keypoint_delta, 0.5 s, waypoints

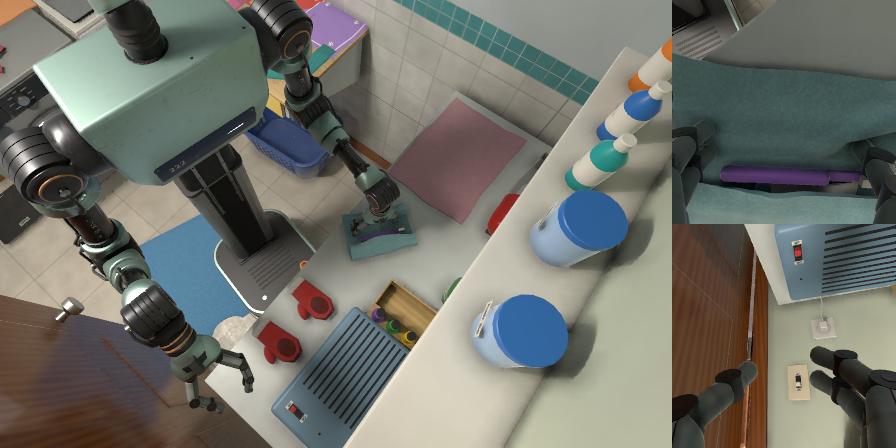R -203 821 -33, 50 64 -58, 76 0 65, 45, tips 0 -32 145, 12 31 146, -12 30 146. L 123 1155 447, 0 100 0, 97 0 25, 120, tips 0 69 146, 12 -68 146, -12 -68 146. Base. Camera 2033, 0 93 37, 100 0 0

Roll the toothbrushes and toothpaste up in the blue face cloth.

R500500500497500497504500503t500500500i500500500m500501500 L493502517482501528514499471t500499500i500499500m500501500 B500500500
